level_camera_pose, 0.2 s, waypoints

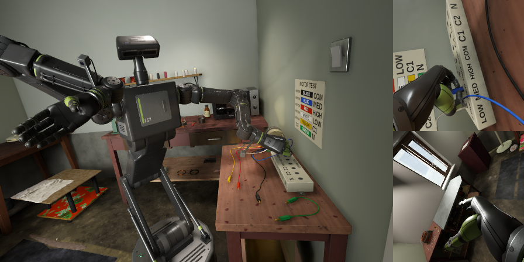R -317 47 384, 24 14 -96, -94 28 -20, 96, tips 15 -12 123, 21 106 124, 4 106 125, -13 107 122, -28 104 102. L 376 400 827, 73 59 35, -44 1 90, 2, tips 17 -34 107, 18 -56 108, 7 -45 63, -10 -43 56, -22 -42 51. Base. Camera 449, -3 27 96, 99 13 0
R421512346524514404406528480096t500500500i500500500m500500500r500500500l500500500 L594600457573559535456501590002t500500500i500500500m500500500r500500500l500500500 B500500500

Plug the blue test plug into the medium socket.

L594599457573559535456501590000t504480487i504517489m500500501
